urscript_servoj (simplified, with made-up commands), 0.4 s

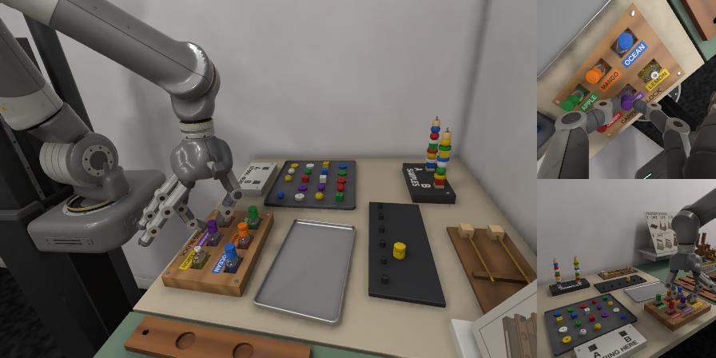R joints 105 21 106 136 -46 66 145, 370 -58 77, -5 -4 -100, -80 -59 7, 18, tips 0 -21 175, 30 127 155, 0 20 178, -30 126 155. Torso joints 610. Base. Camera 606 -521 391, -20 88 -43, 98 17 -11
servoj([1.8341, 0.3709, 1.8460, 2.3815, -0.7975, 1.1536, 2.5271])
rq_move(224)
set_thumb([0.000, -0.021, 0.175])
set_index([0.030, 0.127, 0.155])
set_middle([0.000, 0.020, 0.178])
set_ring([-0.030, 0.126, 0.155])
set_torso([0.610])
set_base([0.000, 0.000, 0.0000])

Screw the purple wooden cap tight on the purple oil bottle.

servoj([1.7794, 0.5265, 1.8736, 2.4105, -1.0031, 1.2274, 2.0595])
rq_move(214)
set_thumb([0.000, -0.024, 0.175])
set_index([0.030, 0.126, 0.156])
set_middle([0.000, 0.023, 0.178])
set_ring([-0.030, 0.125, 0.156])
